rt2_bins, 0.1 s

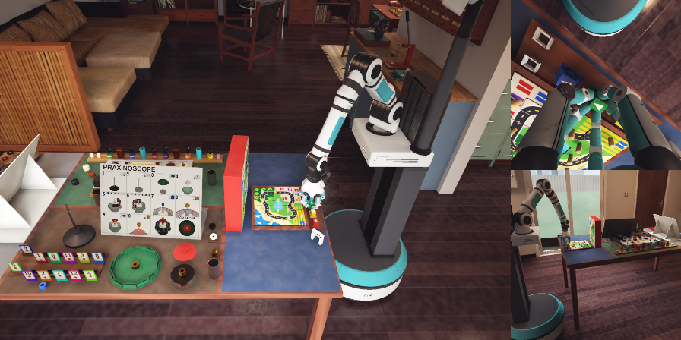R 413 275 809, -4 -5 -100, 26 96 -6, 23, tips 0 -18 145, 17 -6 147, 13 18 146, -10 14 145, -15 -4 146. Base. Camera 714 1437 1880, -3 -80 -60, -100 2 2

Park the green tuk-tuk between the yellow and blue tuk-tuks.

0 128 128 128 128 128 128 217 128 127 128 130 128 128 128 129 128 128 128 128 127 128 128 128 128 128
